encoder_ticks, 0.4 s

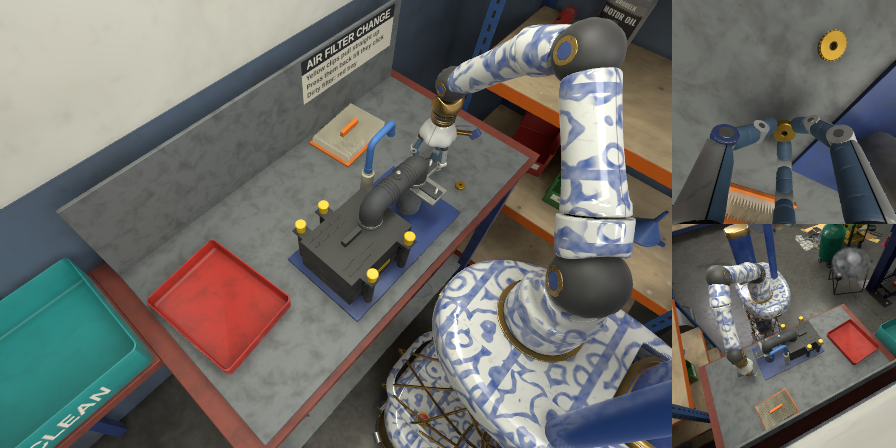R joints 46 49 20 95 -22 41 -110, 482 -262 869, -1 1 -100, -8 100 1, 19, tips 0 -17 146, 15 9 146, -16 9 145. Torso joints 589. Base. Camera 160 459 1725, 36 -39 -85, -73 -69 1
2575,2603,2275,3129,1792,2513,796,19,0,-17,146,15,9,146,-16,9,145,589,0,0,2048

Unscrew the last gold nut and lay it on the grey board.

2563,2637,2259,3124,1777,2481,808,4,0,-3,139,0,-2,137,0,0,137,589,0,0,2048
